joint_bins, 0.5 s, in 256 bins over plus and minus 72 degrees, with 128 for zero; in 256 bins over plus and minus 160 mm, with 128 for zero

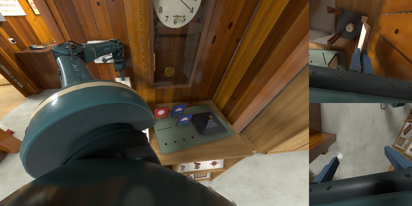R joints 94 5 75 113 80 101 61, 229 -542 1137, 0 0 -100, 0 100 0, 110. L joints 53 103 -63 59 -78 86 111, 223 751 1065, 0 0 -100, 45 89 0, 4. Torso joints 480. Base. Head 59 41. Camera 73 72 1415, 39 64 -66, 86 -52 0

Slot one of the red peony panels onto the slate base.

128 128 128 128 128 128 128 255 127 127 122 128 132 122 127 0 128 128 128 128 128 128
